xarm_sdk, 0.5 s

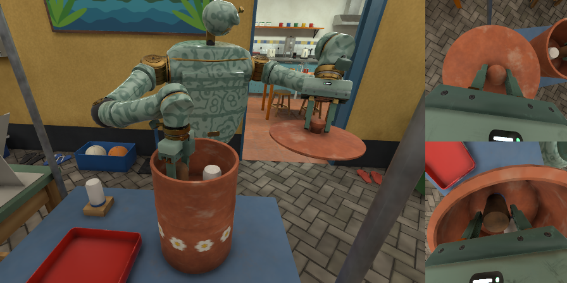R 523 -214 274, -1 0 -100, -78 62 0, 61. L 613 140 424, 37 -32 -87, -65 -76 0, 37. Base. Camera 1029 -272 628, -86 26 -44, 28 96 2
right.set_servo_cartesian([523.3, -214.3, 273.7, 179.8, -0.2, -128.5])
right.set_gripper_position(469)
left.set_servo_cartesian([612.7, 140.4, 423.5, 180.0, -29.7, -40.7])
left.set_gripper_position(287)
base.move(0.0, 0.0, 0.0)

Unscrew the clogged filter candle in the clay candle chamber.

right.set_servo_cartesian([523.0, -214.5, 273.9, 180.0, -0.1, -191.7])
left.set_servo_cartesian([611.8, 140.3, 426.0, 180.0, -29.8, -40.7])
left.set_gripper_position(212)
